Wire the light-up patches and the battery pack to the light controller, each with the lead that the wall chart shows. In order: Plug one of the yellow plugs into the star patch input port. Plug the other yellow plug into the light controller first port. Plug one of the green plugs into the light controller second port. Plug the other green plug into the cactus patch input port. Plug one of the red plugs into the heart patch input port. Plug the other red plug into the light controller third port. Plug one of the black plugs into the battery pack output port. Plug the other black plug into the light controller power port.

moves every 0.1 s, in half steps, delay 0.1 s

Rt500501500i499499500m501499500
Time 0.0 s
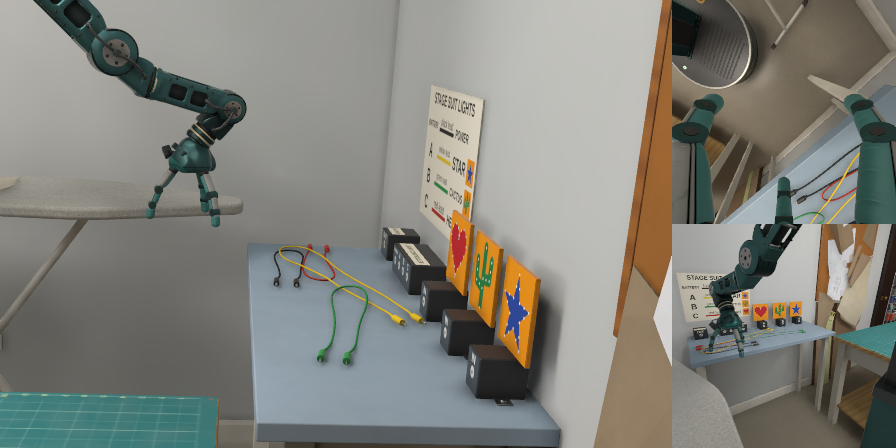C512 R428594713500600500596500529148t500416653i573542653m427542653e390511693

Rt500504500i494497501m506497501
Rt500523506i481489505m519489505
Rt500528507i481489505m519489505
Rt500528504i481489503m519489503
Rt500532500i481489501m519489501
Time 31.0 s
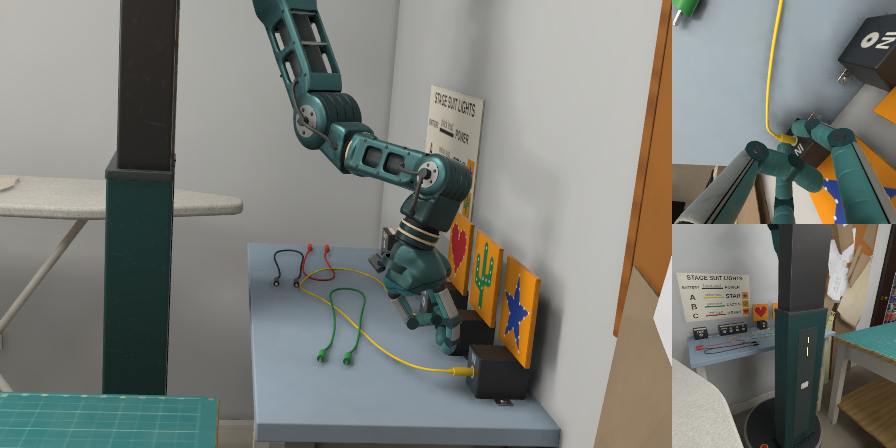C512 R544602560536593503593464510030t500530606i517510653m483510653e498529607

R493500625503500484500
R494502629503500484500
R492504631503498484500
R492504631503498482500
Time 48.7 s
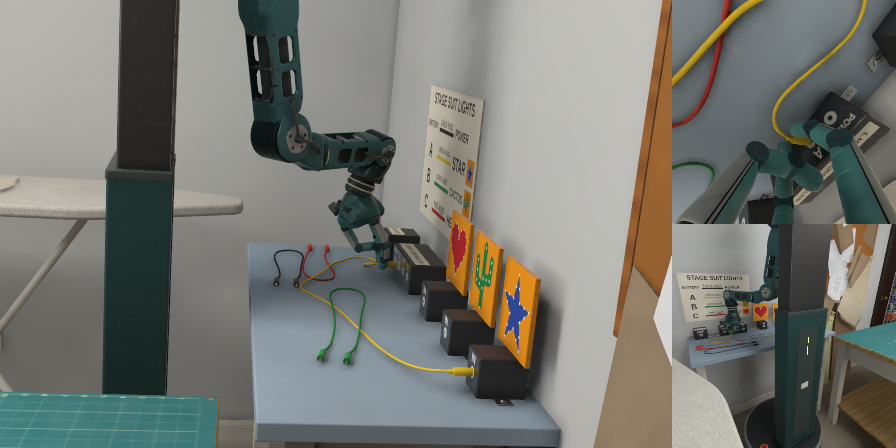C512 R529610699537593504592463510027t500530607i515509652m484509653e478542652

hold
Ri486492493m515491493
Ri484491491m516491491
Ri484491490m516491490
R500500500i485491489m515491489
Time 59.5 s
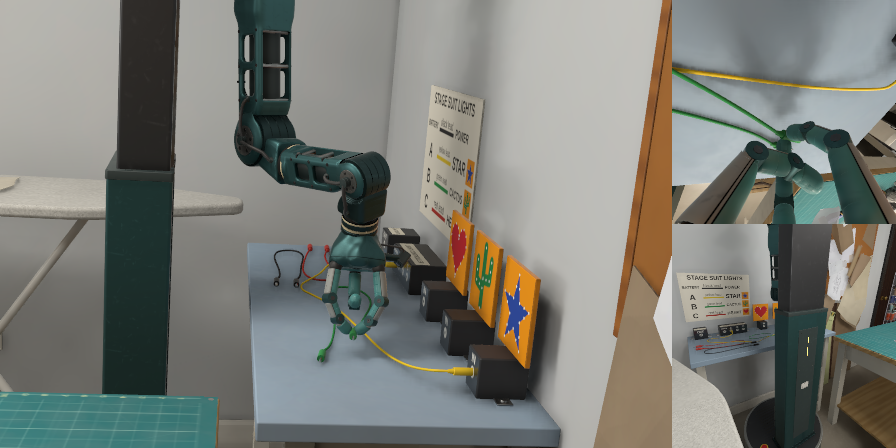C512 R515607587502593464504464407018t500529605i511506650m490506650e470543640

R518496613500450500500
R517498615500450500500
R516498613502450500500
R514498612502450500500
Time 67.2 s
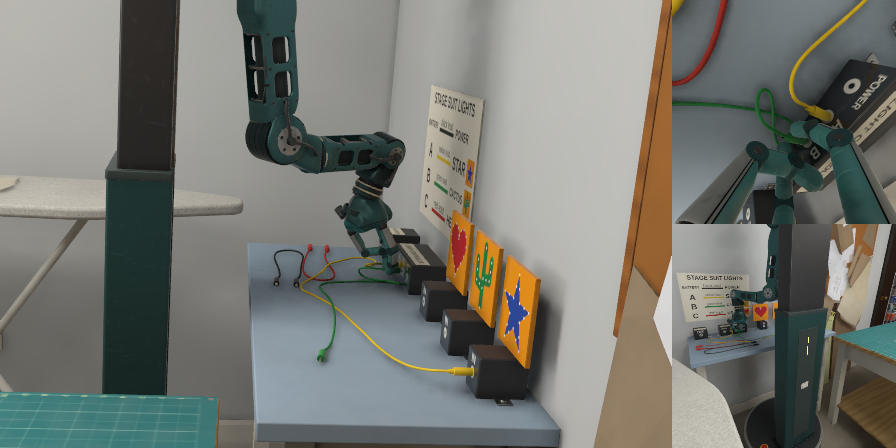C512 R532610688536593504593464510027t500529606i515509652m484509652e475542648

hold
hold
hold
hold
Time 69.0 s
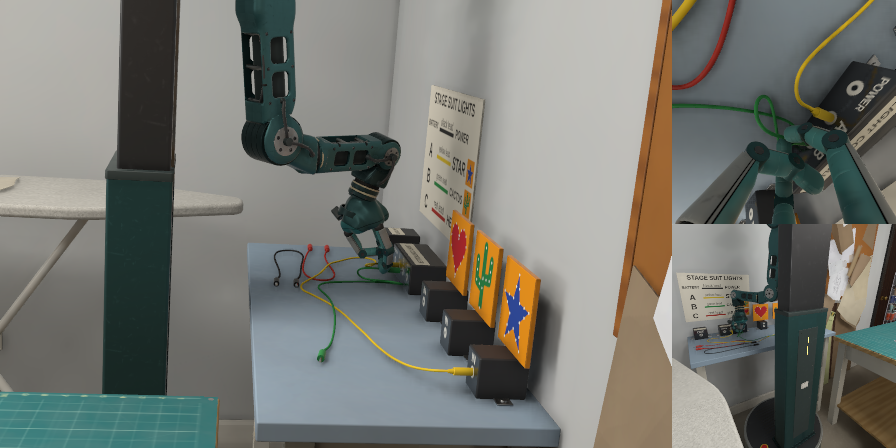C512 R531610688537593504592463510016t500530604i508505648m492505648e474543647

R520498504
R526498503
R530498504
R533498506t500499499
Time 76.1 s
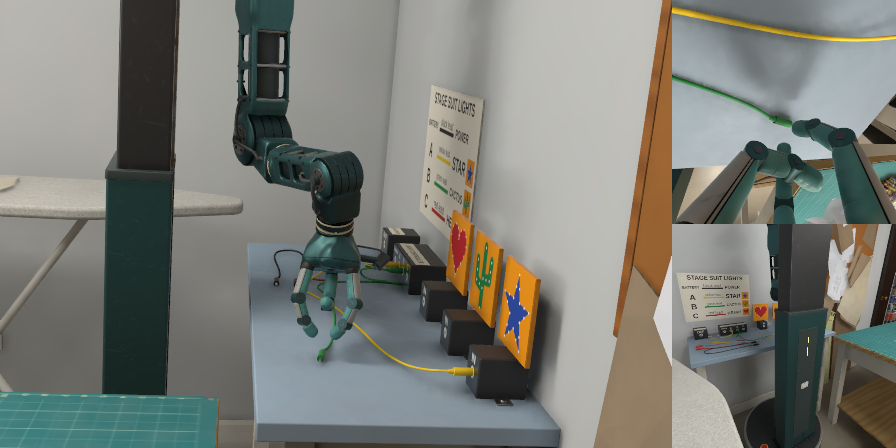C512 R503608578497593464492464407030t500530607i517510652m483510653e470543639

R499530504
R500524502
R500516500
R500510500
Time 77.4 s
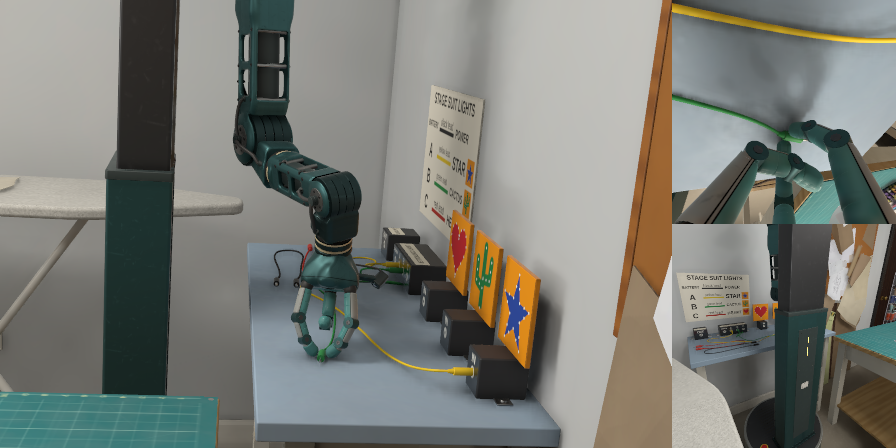C512 R503615579496593464491464407021t500530607i511506652m488507652e470543639

Ri484491489m516491489
hold
Rt500500498
Rt500499497
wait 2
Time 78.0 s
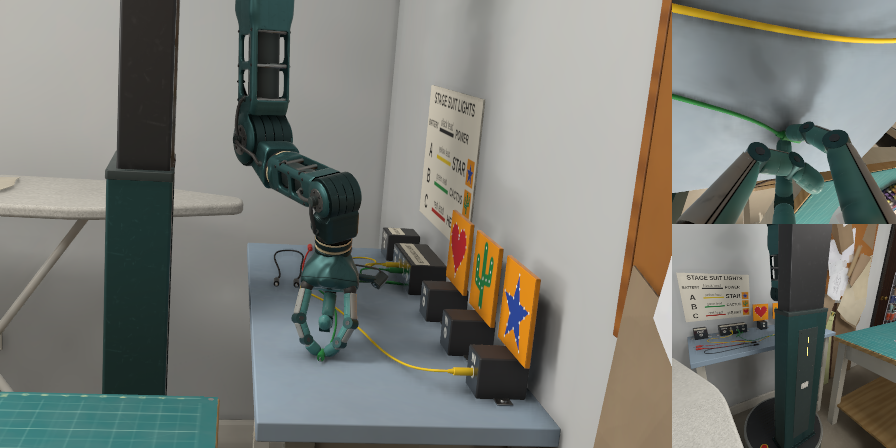C512 R503616579496593464491464407018t500529604i510506650m490506650e470543639

hold
R502488500
R502476498500498500500
R507464493500488500500
R517462485500474500500
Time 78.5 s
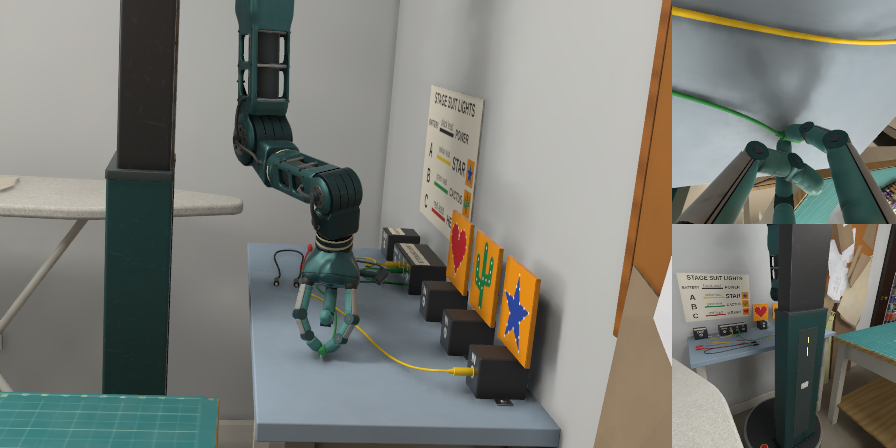C512 R503613579497593464492464407018t500529604i510506650m490506650e470543639

R529470473500458500500
R537484466500446500500
R541492467500438500500
R542496471500436500500
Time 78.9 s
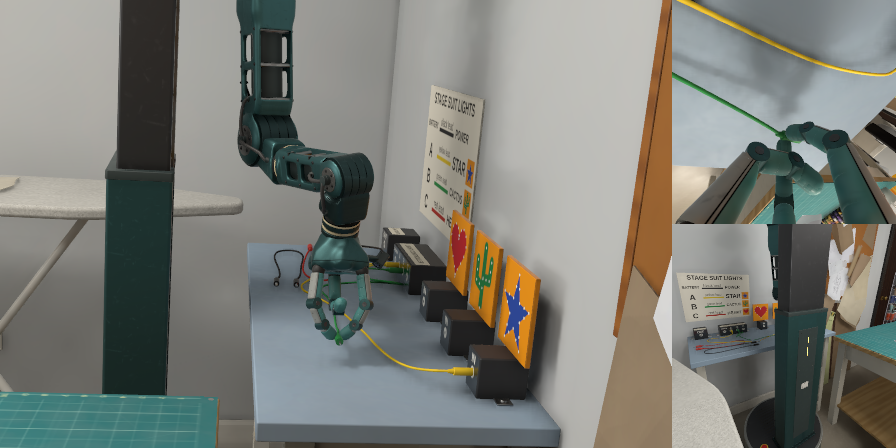C512 R509607574507593465519464409018t500529604i510506650m490506650e473542634

R539498485500434500500
R538498503500434500500
R534498523500434500500
R534498537500434500500
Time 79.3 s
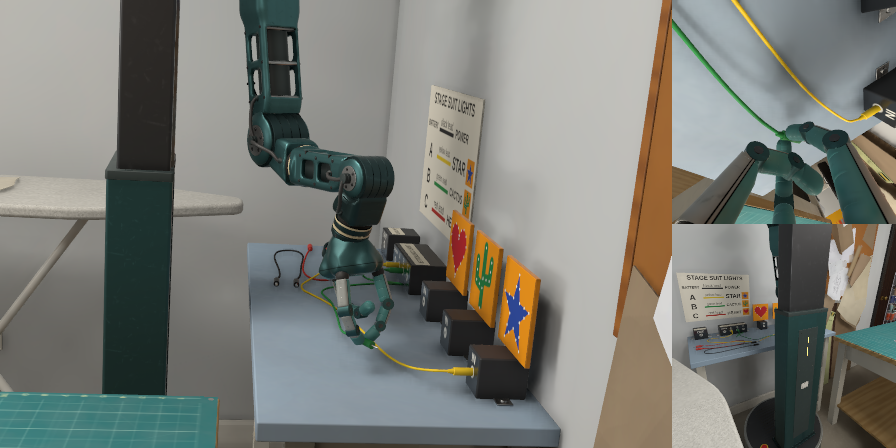C512 R518606571523593473559464428018t500529604i510506650m490506650e478541628

R531498553500434500500
R529498564500434500500
R526498568500438500500
R526498568500442500500
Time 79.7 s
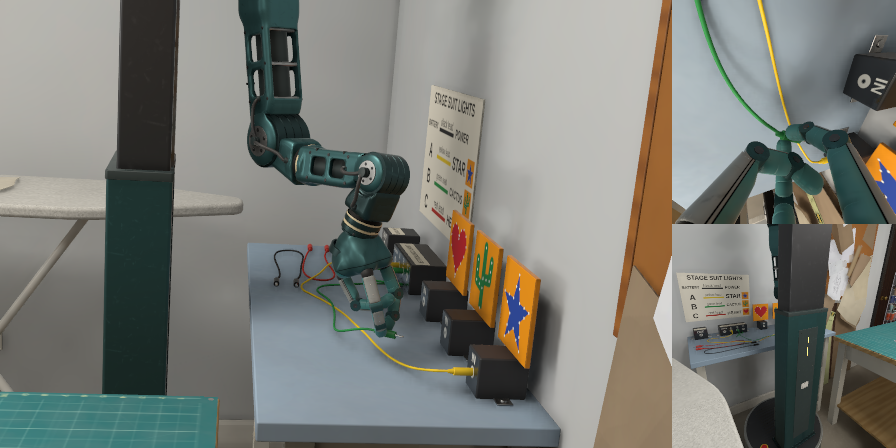C512 R525606582533593487587464465018t500528604i510506650m490506650e477542632

R527500562500450500500
R529504552500458500500
R533508539500468498500
R533512529500478498500
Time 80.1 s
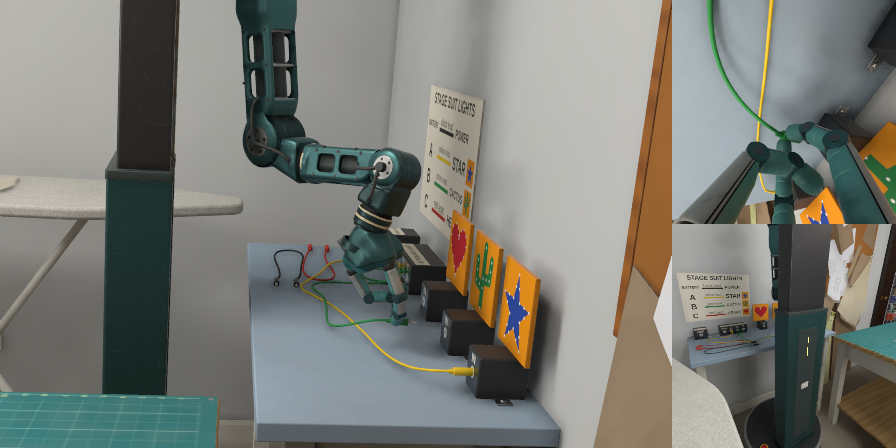C512 R531606595535594500594465500018t500529604i510506650m490506650e476542636

R530510516500488500500
R521508508
R512504502
hold
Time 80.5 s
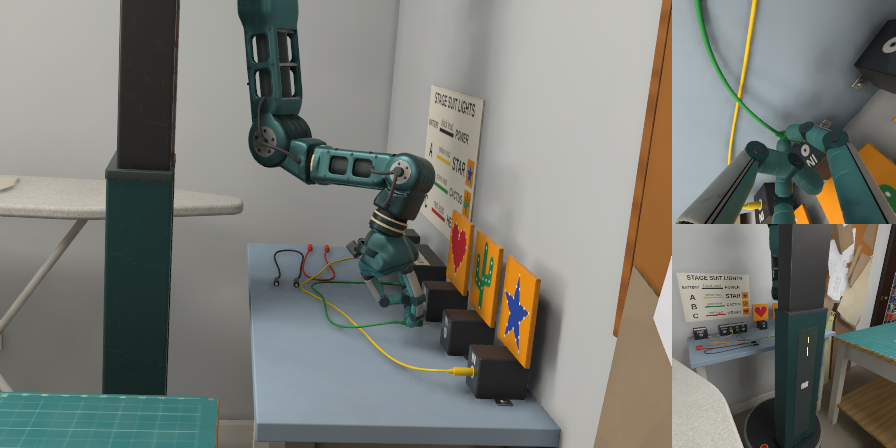C512 R537608600535594504593465510018t500529604i510506650m490506650e478542636

R500500500
hold
hold
hold
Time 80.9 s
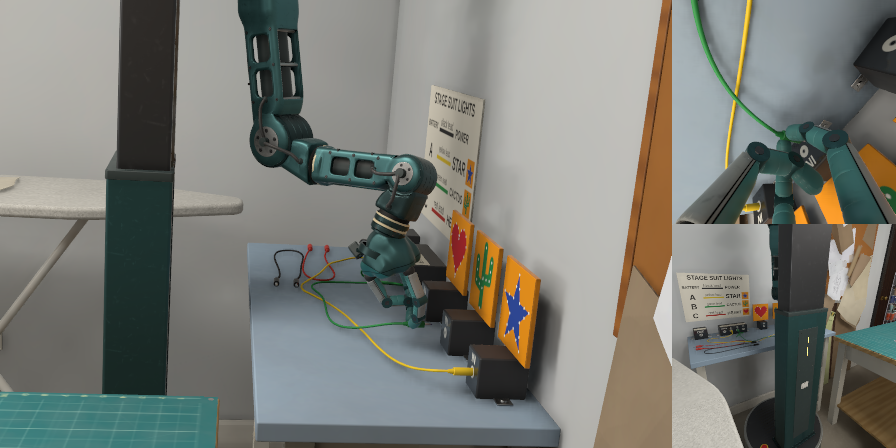C512 R538608600535593504593464510018t500529604i510506650m490506650e479542635

hold
R501500496
R502502490
R505502483
R508502479
R508504481
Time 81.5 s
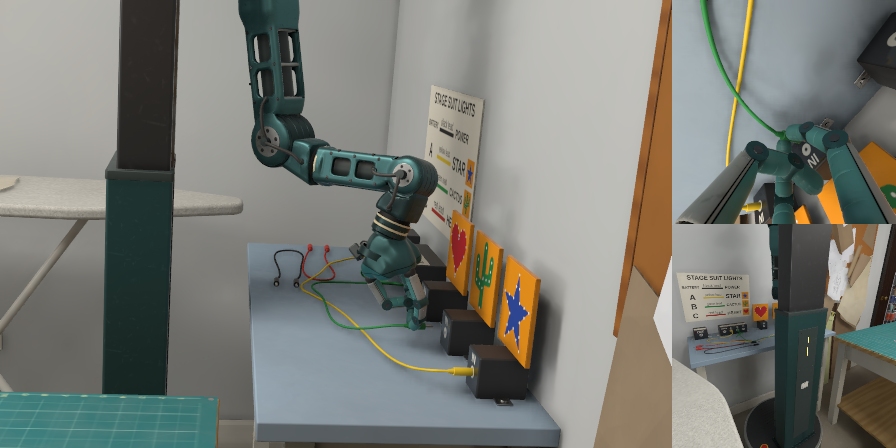C512 R538609598535593504593464510018t500529604i510506650m490506650e480542634

R509504483
R510502490
R511500496500500502500
R508500499
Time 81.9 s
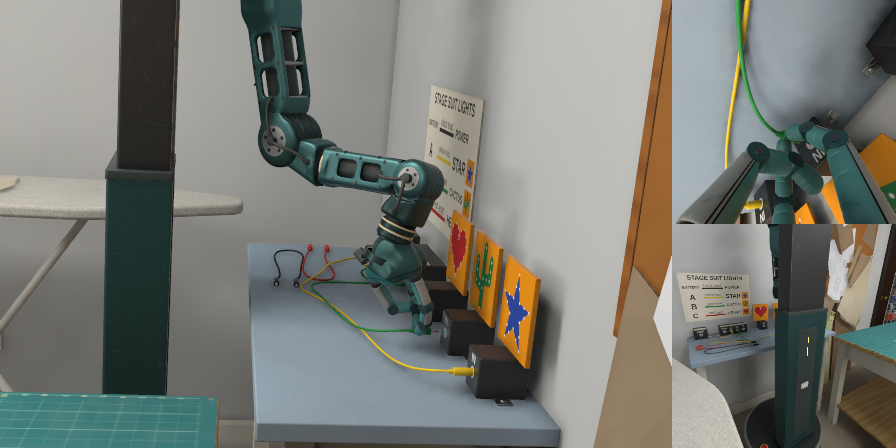C512 R540610594535593504593464510018t500529604i510506650m490506650e483541632

hold
R502500500
hold
hold
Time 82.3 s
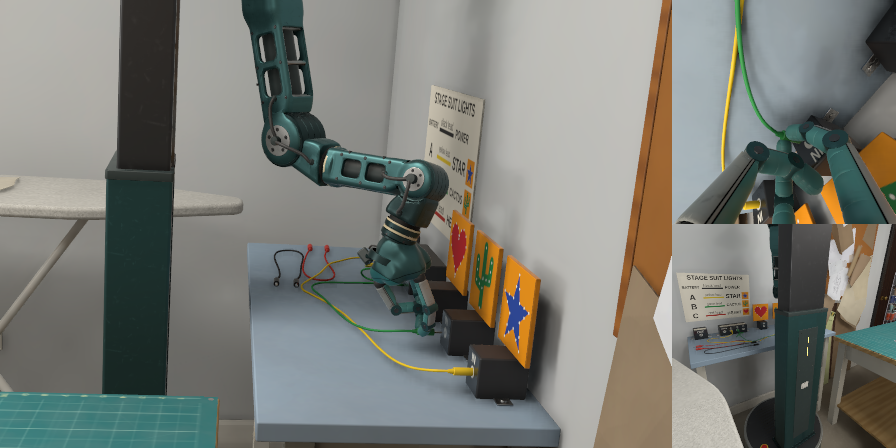C512 R541610594534594504593465510018t500529604i510506650m490506650e484541631

hold
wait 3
R500498500
R504498501
R508498499
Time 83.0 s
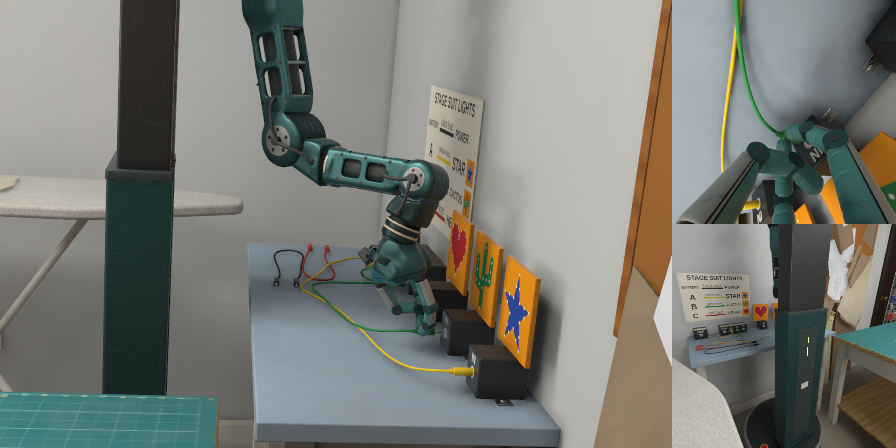C512 R541609594535594504593465510018t500529604i510506650m490506650e484541631

R512500500
R514500501
R514500503
R514498503
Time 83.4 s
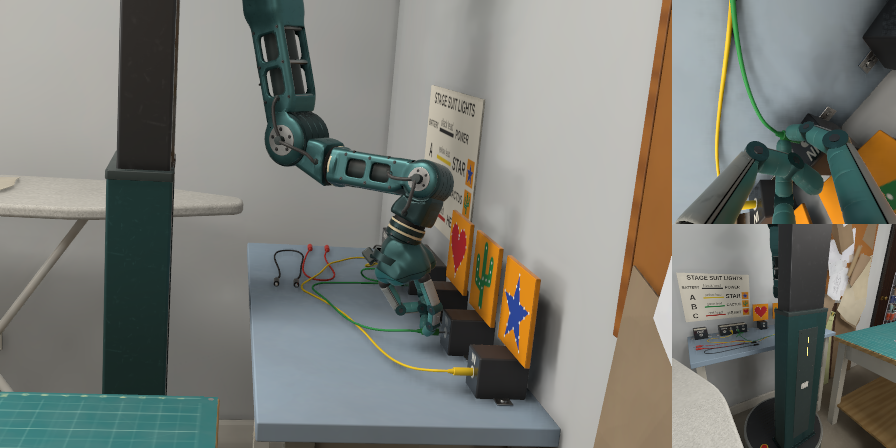C512 R543609594534594504593466510018t500529604i510506650m490506650e486540630

R512498502500500498500
R506500501
R500500500
hold
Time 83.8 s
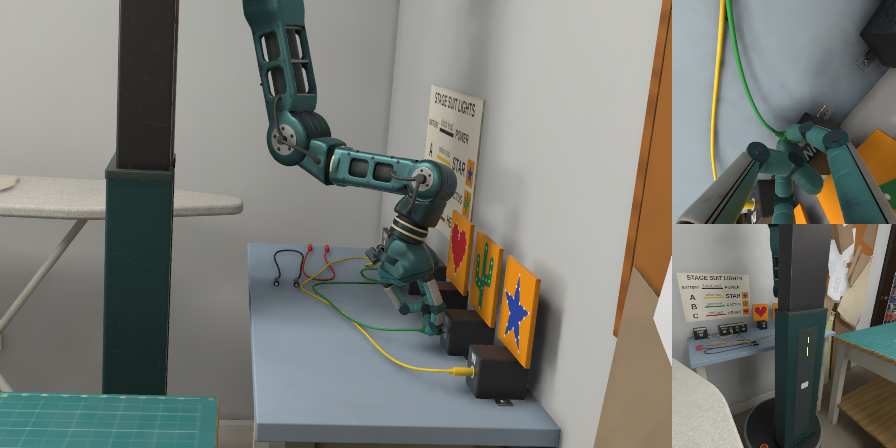C512 R544609594534594504593465509018t500528604i510506650m490506650e487540630

hold
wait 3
Rt500501502i508504499m492504499
hold
Rt500501502i508504499m492504499
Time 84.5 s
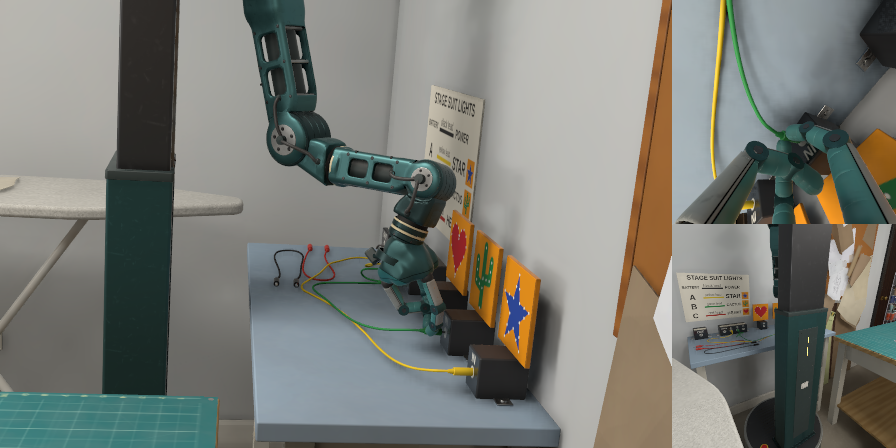C512 R544609594535594504593465510019t500529604i511506649m489506650e486540630

R498500500t500500501i505503502m495503502
Rt500499499i500500503m500500503
Rt500499498i498499503m502499503
hold
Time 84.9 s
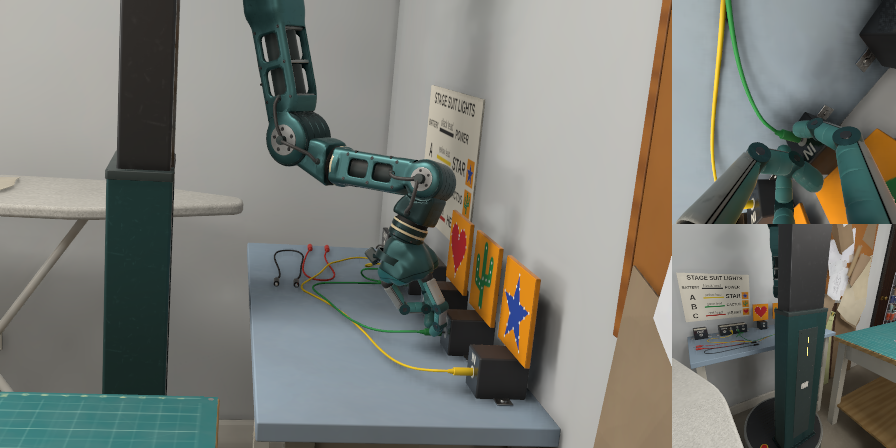C512 R544609594535594504593465510031t500529606i518511650m481511651e486540630

Ri498499501
Rm501499500
Rt500500501
Rt500501501
Rt500501502
hold
R492502499500500498500
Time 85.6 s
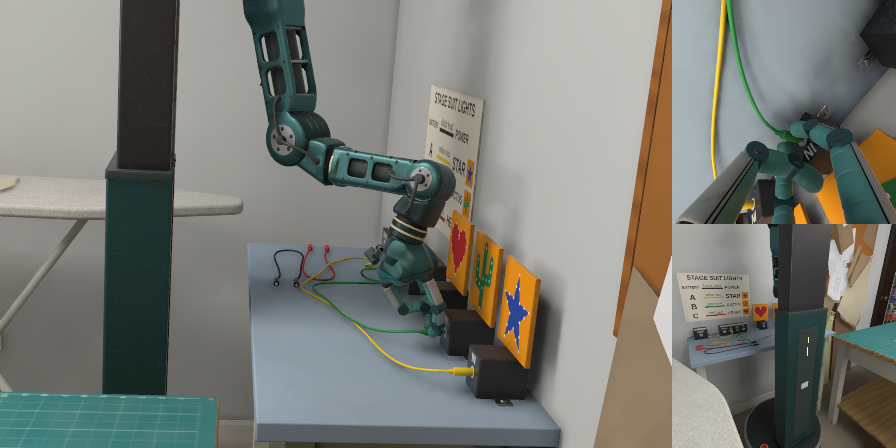C512 R544609594535594504593465510027t500530606i515509652m484509652e486540630

R484502499
R482504499501498496500
R486502497
R490502498500500498500
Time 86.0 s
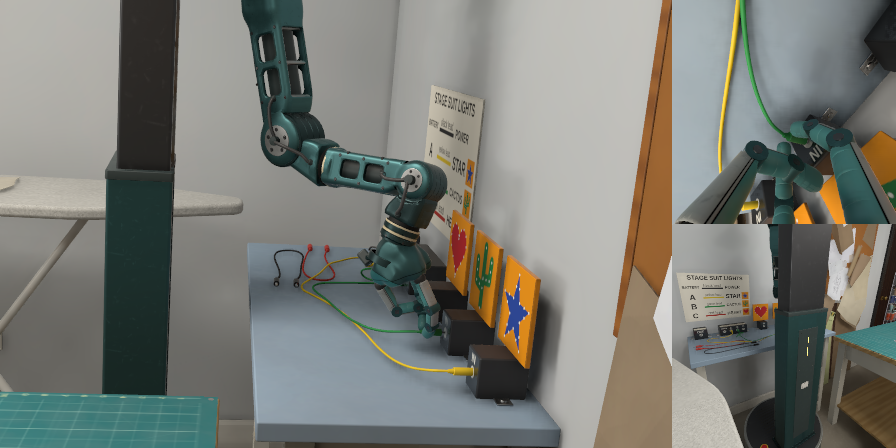C512 R541610594537593505592463510027t500530606i515509652m484509652e484541631

hold
hold
hold
hold
Ri486492493m515492493
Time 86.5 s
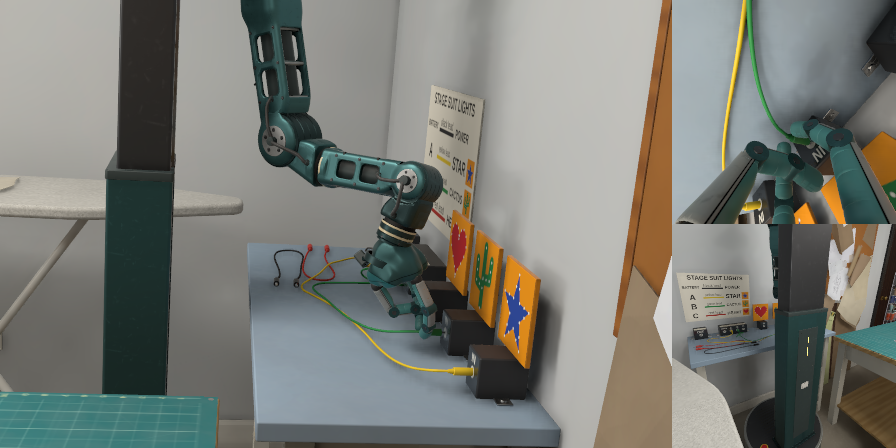C512 R541610594537593505592462510027t500530606i515509652m484509652e483541632

Ri484491490m516491490
Ri484491490m516491490
Ri485491489m515491489
hold
hold
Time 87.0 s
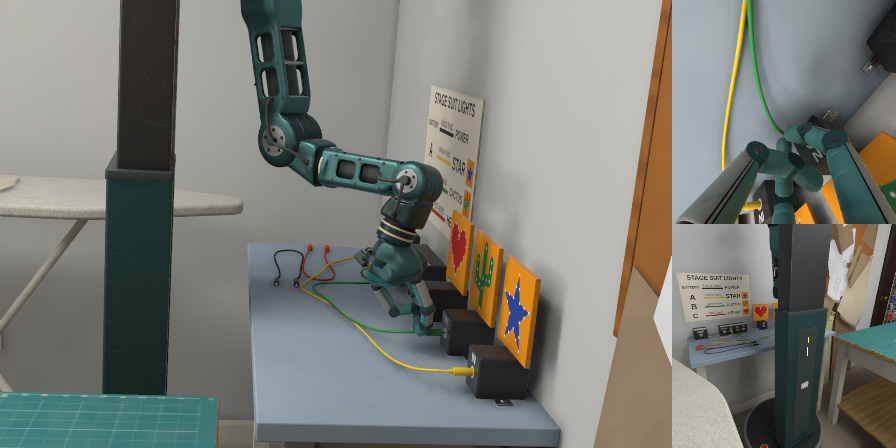C512 R541610594537593504592462510015t500530606i508505649m492505648e483541632

hold
Rt500499498
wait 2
R508500501
R516500503
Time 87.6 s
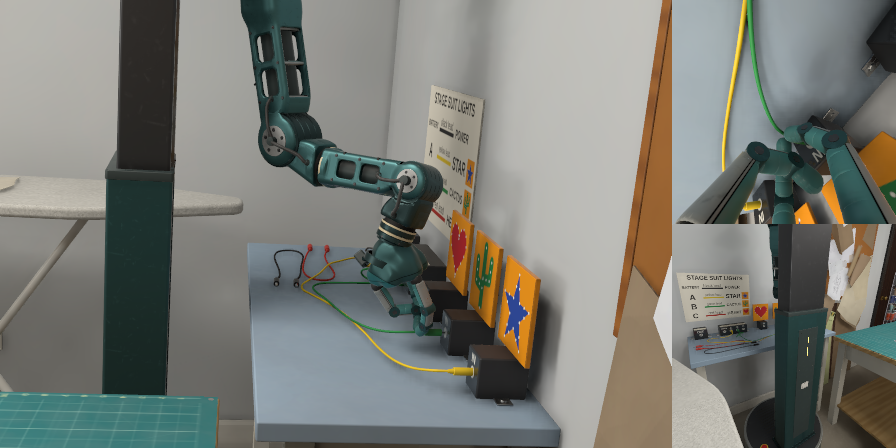C512 R541610594537593504592463510015t500529604i508505649m492505648e483541632

R522498502
R526498501
R530498502t500501502
R535496500
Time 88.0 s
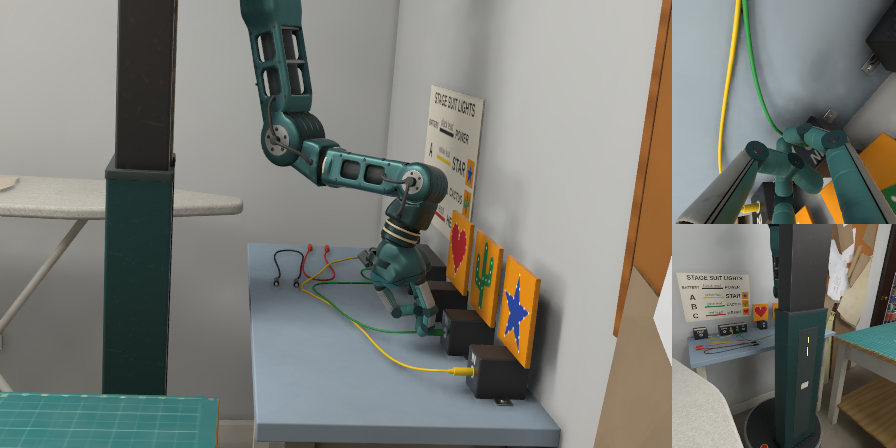C512 R542611594536593505593464509013t500529605i507504648m493504648e485540631

R530498502
R530496502t500500498
hold
Rt500499498
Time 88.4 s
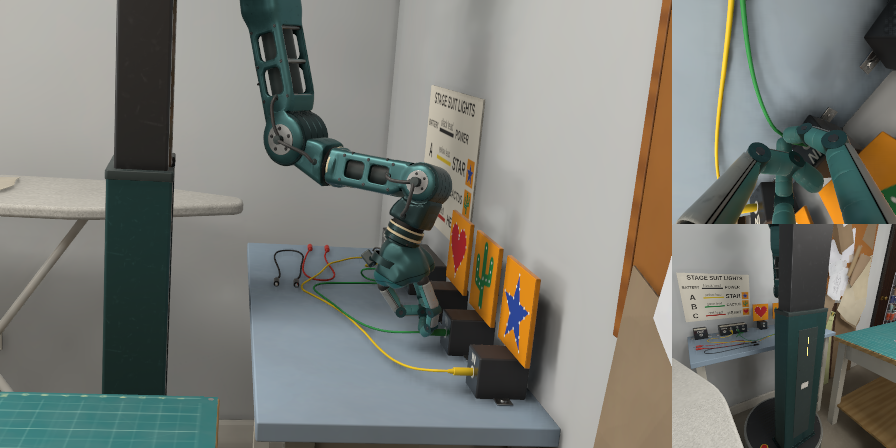C512 R543610594535594504593465509014t500530605i507504648m493504648e486540630

hold
hold
R522498500
R514498501
R506496499
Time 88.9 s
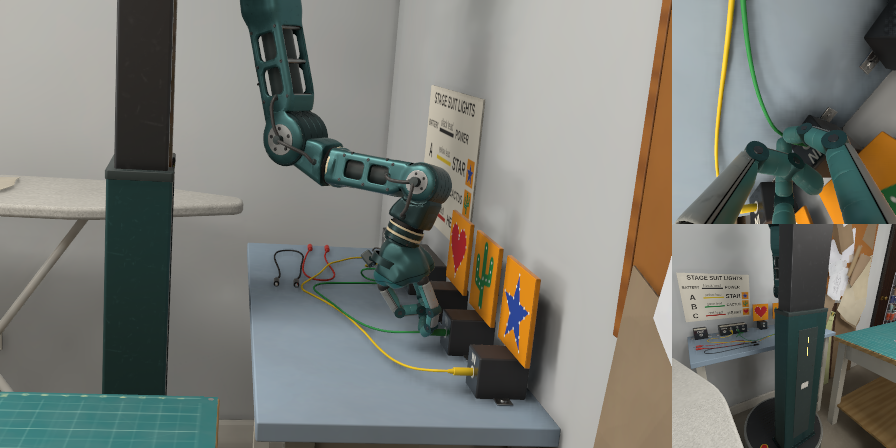C512 R543610594536593504593464509013t500529604i507504648m493504648e486540630

R500498500
R498498500
R496498499
R496498499
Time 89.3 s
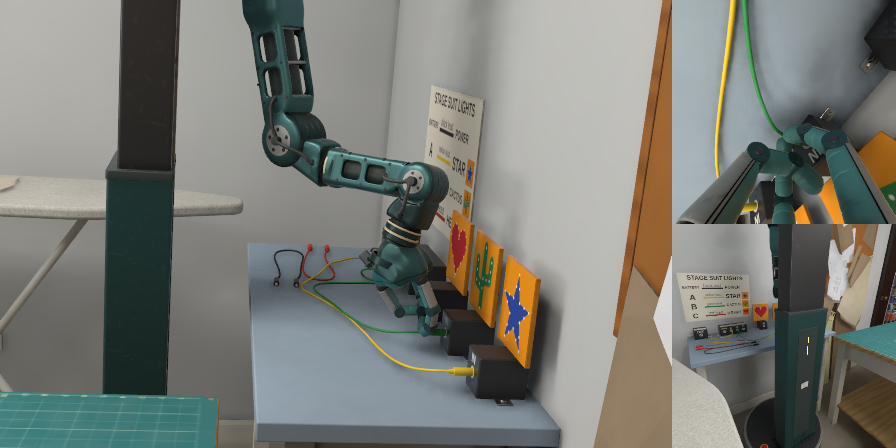C512 R543610594537593504592463510013t500529604i507504648m493504648e484541631

hold
hold
Ri508504499m492504499
Rt500500501
Rt500501502i508504499
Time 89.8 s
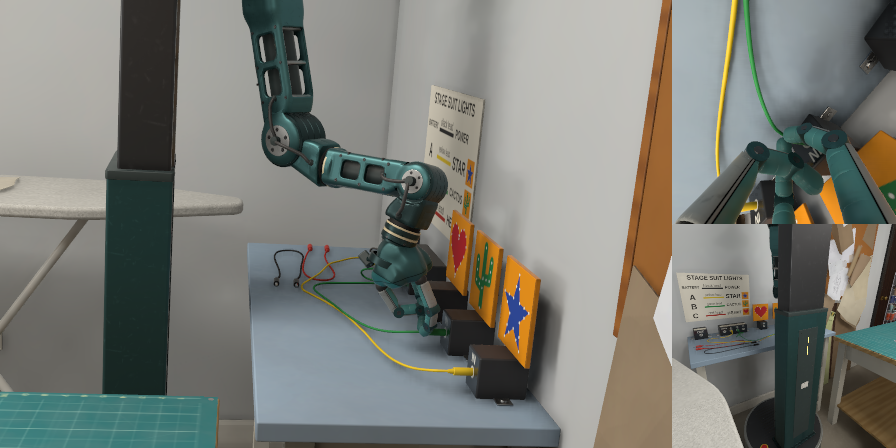C512 R542610594537593504592463510015t500529604i508505648m492505648e484541631

Ri510506503m490506503
Rt500501501i505503504m495503504
Rt500500501i501500504m498501504
Rt500499498i498499503m501499503
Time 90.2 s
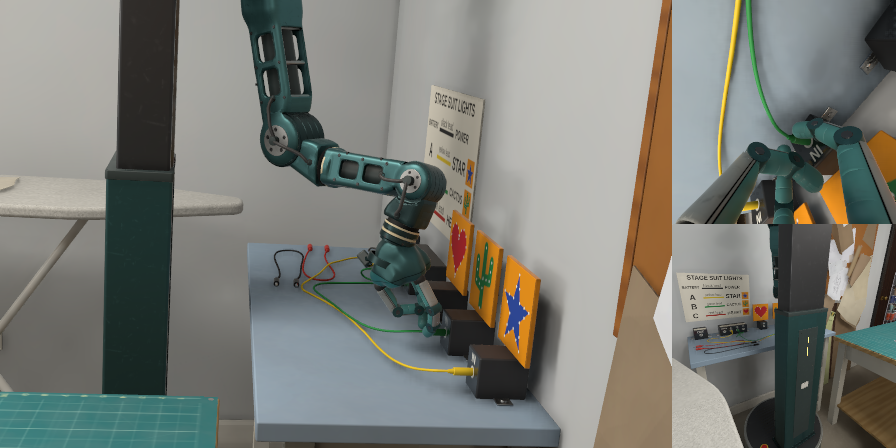C512 R542610594537593504592462510032t500530606i519511649m482511649e484541631

hold
hold
R496488501500500502500
R493478505499498504500
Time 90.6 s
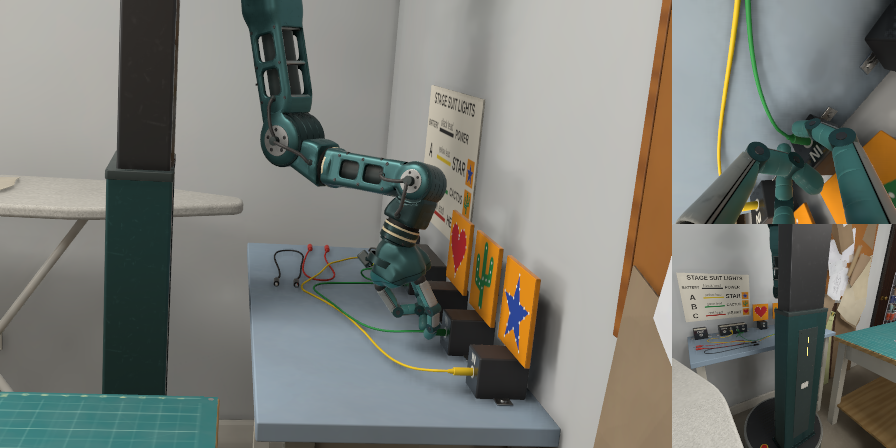C512 R542610594537593504592462510029t500529604i517510652m482510652e484541631

R488468520499494504500t500500501
R484466540499490504500
R477474567500482500500t500501502
R475486591501476496500
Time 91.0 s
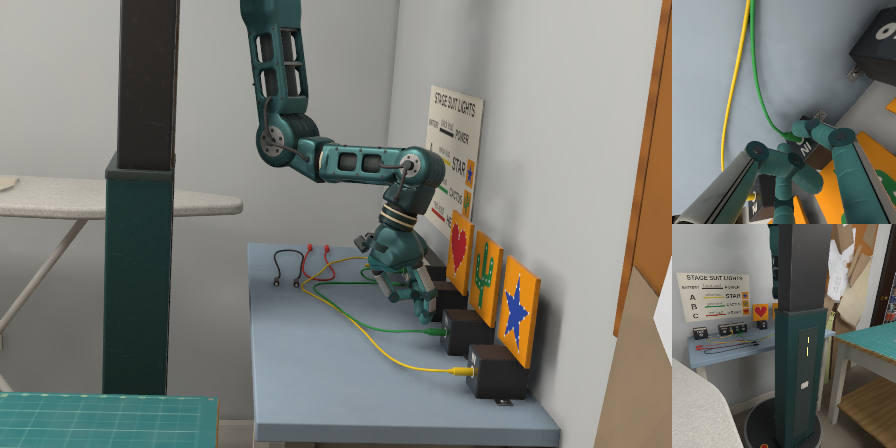C512 R540604598535594505593465514029t500529605i517510652m483510652e481541634

R472494607503472494500
R473498613503470494500
R474500615503468493500
R474502615504468491500
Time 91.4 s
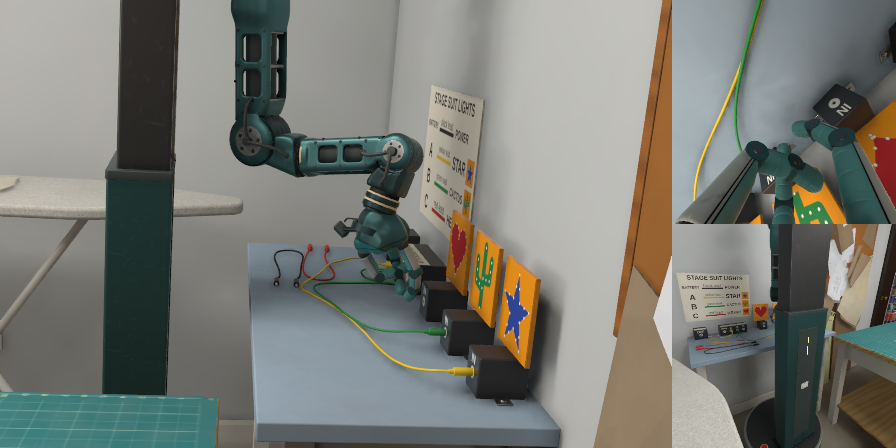C512 R534602620535593513587462532030t500530606i517510652m483510652e467543643

R474502615505468493500
R474500617505468495500
R474500617505468495500
R474500617507468495500
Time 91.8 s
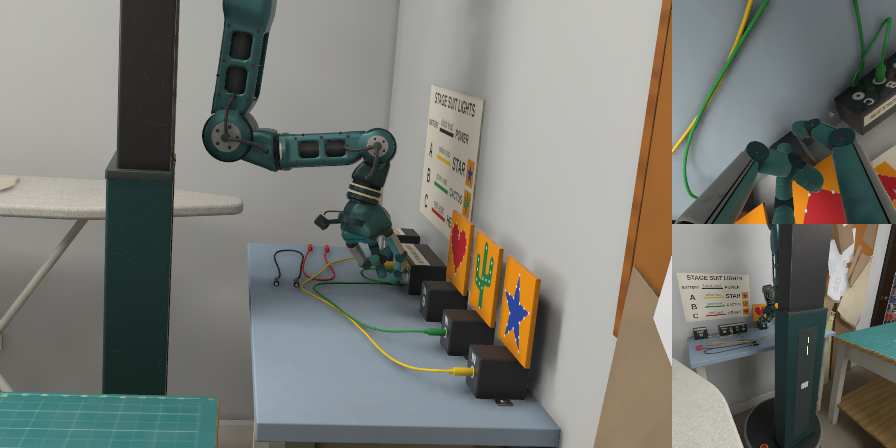C512 R528602645536591523575458550030t500530606i517510652m483510652e455542643

R476502616507468497500
R476502616504468499500
R476500618502466498500
R476500620502466500500
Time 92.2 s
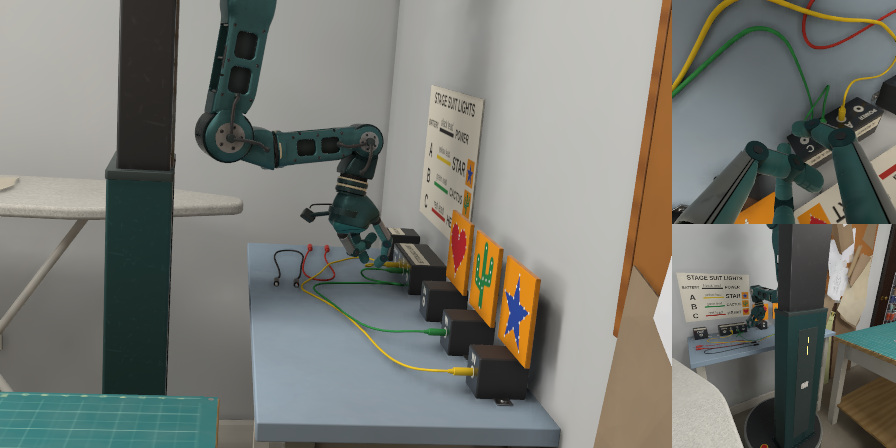C512 R522602670531589533561455565030t500530606i517510652m483510652e454542636

R476500620502466502500
R476500618502464502500
R478498620500464502500
R478498620497464504500
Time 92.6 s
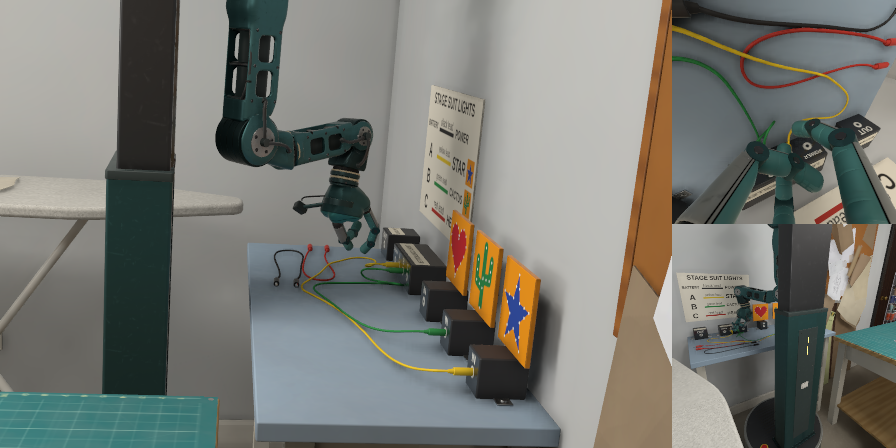C512 R516602696522589540542455579030t500530606i517510652m483510652e465543639

R476498620495464505500
R476498618493464503500
R477498612493466503500
R479498604495468503500
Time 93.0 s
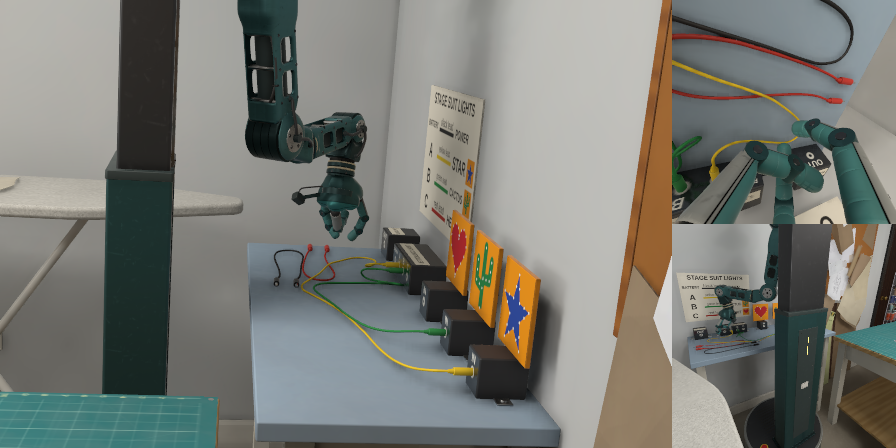C512 R510602721510591540521459589030t500530606i517510652m483510652e476541656

R481500592496472501500
R481504578496476499500
R487512559496482499500
R490516543498486502500
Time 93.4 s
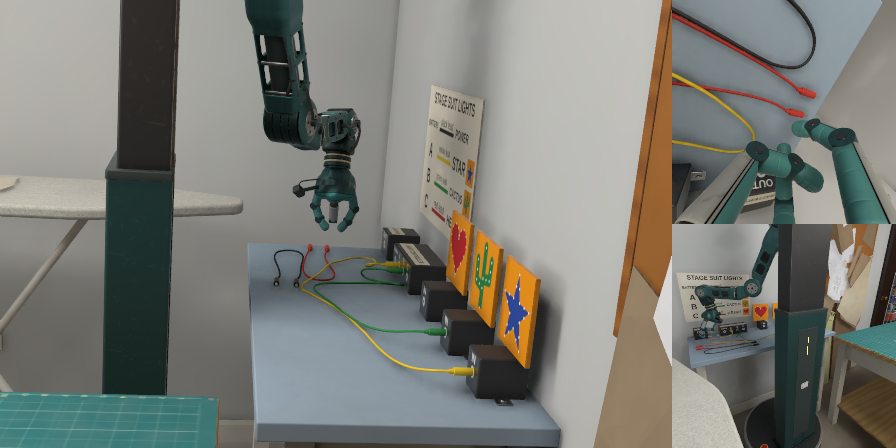C512 R505602741501593537502463593030t500530606i517510652m483510652e481535675

R495518528500492502500
R497516514500496500500
R499510504
R500502500
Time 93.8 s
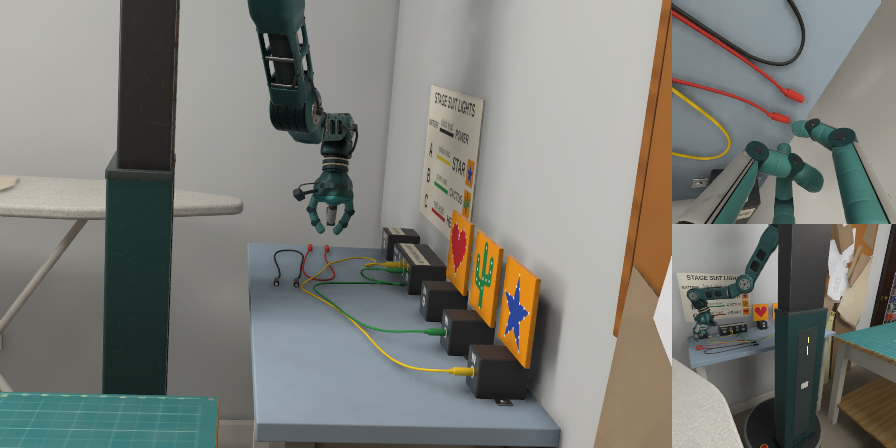C512 R504606748498593536495464593030t500530606i517510652m483510652e482531683

hold
hold
hold
hold
hold
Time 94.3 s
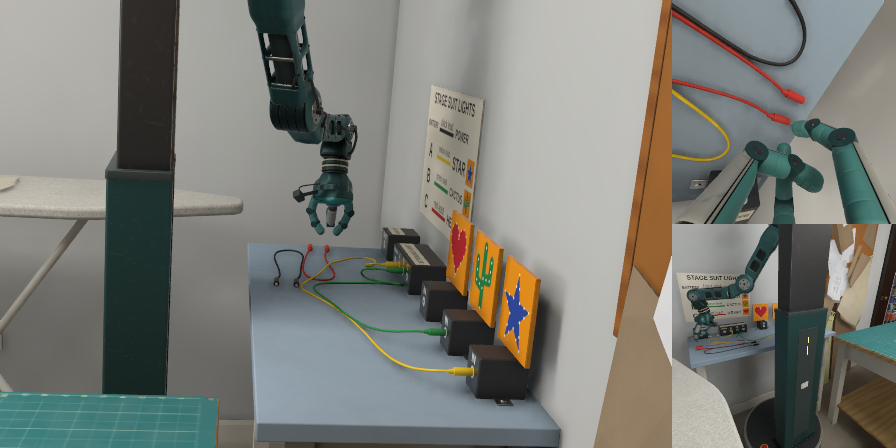C512 R504606748498593536495464593030t500530606i517510652m483510652e482531683

R498506498
R499514496
R499524494
R501530492
